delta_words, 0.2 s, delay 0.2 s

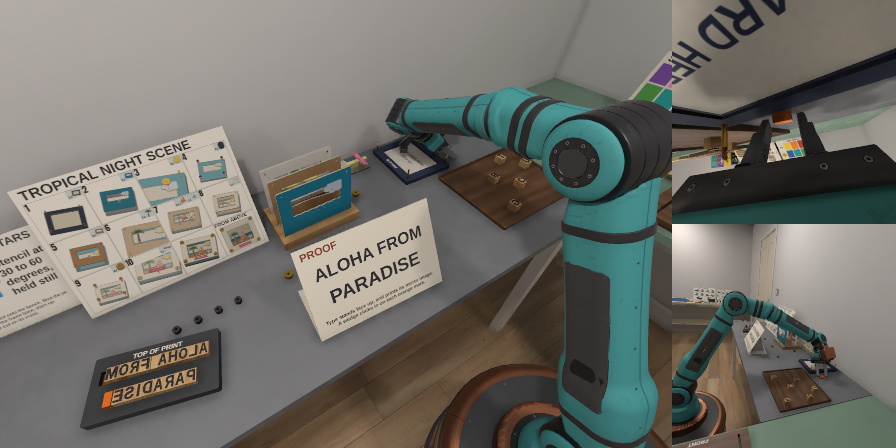R 337 611 880, 75 64 13, -17 1 98, 36. Base. Camera 632, -4 73 68, 100 6 0

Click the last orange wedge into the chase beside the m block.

R right 2 down 3 cw 1 close 36 B500500500
